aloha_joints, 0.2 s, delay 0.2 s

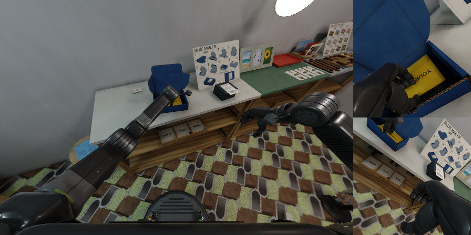R joints 16 67 -4 129 65 -81 23, 381 -321 972, -7 -2 -100, 96 26 -7, 60, tips 15 9 125, 21 84 125, 4 84 125, -13 85 121, -28 87 109. L joints 55 -1 -44 58 0 -70 51, 663 37 855, 12 2 -99, -98 -18 -12, 27, tips 15 -30 123, 21 -70 124, 4 -74 124, -13 -73 122, -28 -75 110. Torso joints 307. Base. Head 0 48. Camera 84 -3 1394, 65 0 -76, 0 -100 0
[0.952, -0.019, -0.760, 1.008, 0.006, -1.227, 0.884, 0.28, 0.015, -0.030, 0.123, 0.021, -0.070, 0.124, 0.004, -0.074, 0.124, -0.013, -0.073, 0.122, -0.028, -0.075, 0.110, 0.274, 1.174, -0.078, 2.248, 1.131, -1.420, 0.409, 0.63, 0.015, 0.009, 0.125, 0.021, 0.084, 0.125, 0.004, 0.084, 0.125, -0.013, 0.085, 0.121, -0.028, 0.087, 0.109, 0.307, 0.000, 0.000, 0.000, -0.002, 0.836]

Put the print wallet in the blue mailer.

[0.953, 0.030, -0.730, 1.218, 0.026, -1.399, 0.860, 0.64, 0.015, -0.008, 0.124, 0.021, -0.087, 0.125, 0.004, -0.087, 0.125, -0.013, -0.086, 0.122, -0.027, -0.088, 0.109, 0.274, 1.174, -0.078, 2.249, 1.131, -1.421, 0.410, 0.62, 0.015, 0.010, 0.125, 0.021, 0.085, 0.125, 0.004, 0.085, 0.125, -0.013, 0.085, 0.121, -0.028, 0.087, 0.109, 0.307, 0.000, 0.000, 0.000, -0.001, 0.837]
